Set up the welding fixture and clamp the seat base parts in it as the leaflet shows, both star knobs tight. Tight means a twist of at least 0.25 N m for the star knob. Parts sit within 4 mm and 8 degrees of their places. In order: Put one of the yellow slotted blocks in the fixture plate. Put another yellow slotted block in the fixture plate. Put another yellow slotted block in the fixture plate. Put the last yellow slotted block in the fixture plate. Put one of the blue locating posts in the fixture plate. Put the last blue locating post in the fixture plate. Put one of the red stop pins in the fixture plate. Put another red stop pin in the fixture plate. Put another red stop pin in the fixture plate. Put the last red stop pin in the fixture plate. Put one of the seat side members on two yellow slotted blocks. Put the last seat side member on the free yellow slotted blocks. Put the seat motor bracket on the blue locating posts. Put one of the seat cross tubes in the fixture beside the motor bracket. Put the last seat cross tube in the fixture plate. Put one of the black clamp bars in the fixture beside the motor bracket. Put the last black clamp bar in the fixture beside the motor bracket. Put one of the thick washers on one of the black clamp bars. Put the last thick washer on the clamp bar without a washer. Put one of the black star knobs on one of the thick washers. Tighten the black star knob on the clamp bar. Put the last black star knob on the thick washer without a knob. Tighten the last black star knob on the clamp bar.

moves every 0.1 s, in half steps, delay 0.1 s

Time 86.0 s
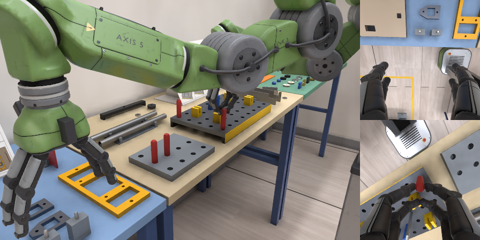C522 R531589485500600500406500465014t518486646i518516646m482506643r482494643e603544463 L450568338500600500563500577126t518574647i518426647m482426647r482574647e517525371

R504510500
hold
hold
hold
Rt500504499i500493498m500498499r500502499
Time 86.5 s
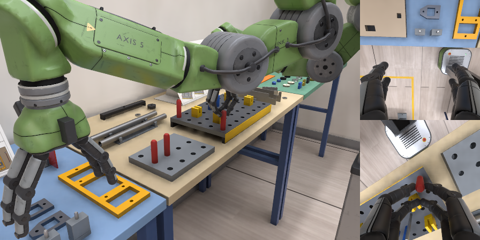C522 R531590485500600500406500465014t518485646i518516646m482506643r482493643e603545463 L450568338500600500563500577126t518574647i518426647m482426647r482574647e517525371

Rt500499500i500499500m500499500r500501500
Ri500501500m500501500r500499500
Rt500499500i500502500m500502500r500498500
R503500499502500501500t500498500i500502500m500503500r500498500
Rt500497500i500503500m500503500r500497500
Rt500494500i500505500m500509502r500491502
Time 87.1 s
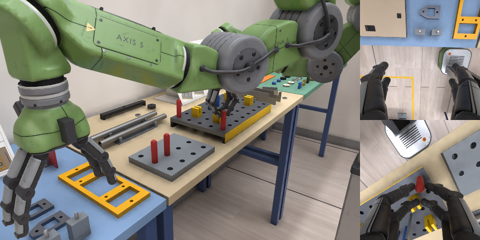C522 R531590485500600501406500465019t518483646i518518646m482509644r482491644e603545463 L450568338500600500563500577126t518574647i518426647m482426647r482574647e517525371

R504500502t500496500i500503500m500510502r500489502
Ri500502500m500510502r500490502
hold
Rm500504501r500496501
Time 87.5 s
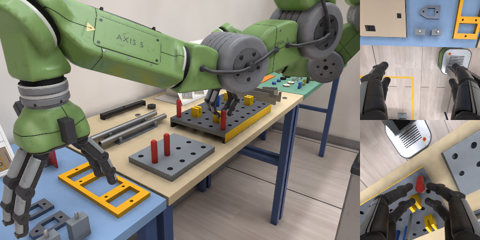C522 R531590485499600501406500465027t518478646i518521646m482519646r482481646e604545463 L450568338500600500563500577126t518574647i518426647m482426647r482574647e517525371

R502498501
R502486501
R504468500
R493460497
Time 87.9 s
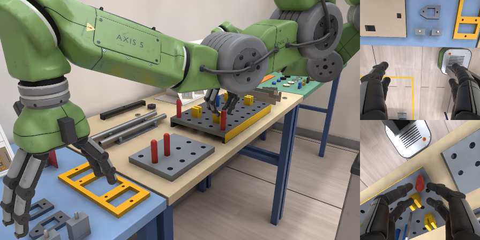C522 R531588485499600501406500465027t518478646i518522646m482521646r482478646e603545463 L450568338500600500563500577126t518574647i518426647m482426647r482574647e517525371

R470462489
R444472479
R422490469
R411502460
